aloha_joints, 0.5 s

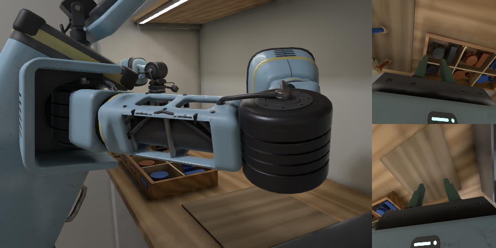R joints 114 68 -70 118 94 -103 71, 441 -341 141, 0 0 -100, -35 -94 0, 48. L joints 136 55 -97 114 -80 91 51, 467 262 141, 0 0 -100, -13 -99 0, 31. Torso joints 353. Base. Camera -32 -761 358, 51 84 -19, 85 -53 -4
[2.378, 0.965, -1.699, 1.992, -1.392, 1.590, 0.893, 0.28, 1.988, 1.183, -1.220, 2.053, 1.639, -1.805, 1.231, 0.44, 0.353, 0.000, 0.000, 0.000]

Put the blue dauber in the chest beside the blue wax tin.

[2.395, 1.146, -1.727, 1.789, -1.434, 1.645, 0.514, 0.28, 1.992, 1.182, -1.218, 2.053, 1.642, -1.809, 1.232, 0.44, 0.351, 0.000, 0.000, 0.000]
